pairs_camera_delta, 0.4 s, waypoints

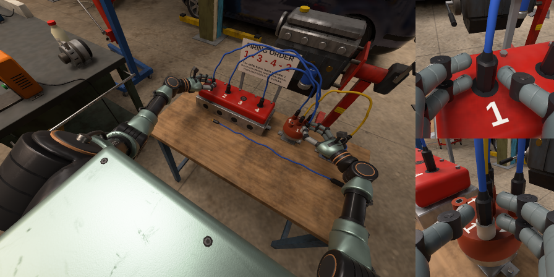R 419 -43 695, -28 -68 67, 96 -22 17, 20, tips 0 -18 145, 12 19 147, -12 18 146. L 19 -288 856, 76 -29 58, 60 66 -46, 24, tips 0 21 145, 12 -20 147, -12 -19 146. Base. Camera 695, 0 -56 -83

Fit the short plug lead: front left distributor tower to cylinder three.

R: position x=+19 y=+47 z=-20 rotation rx=-6.7 ry=+12.2 rz=-10.5 grip=+12 thumb thumb_x=+0 thumb_y=-6 thumb_z=+1 index index_x=+0 index_y=+5 index_z=+0 middle middle_x=+0 middle_y=+6 middle_z=+1 | L: position x=-28 y=+37 z=-45 rotation rx=+4.4 ry=-4.8 rz=+10.4 grip=+8 thumb thumb_x=+0 thumb_y=+4 thumb_z=+1 index index_x=+0 index_y=-4 index_z=+0 middle middle_x=+0 middle_y=-4 middle_z=+0 | base forward=+0 left=-1 turn_left=+0.0
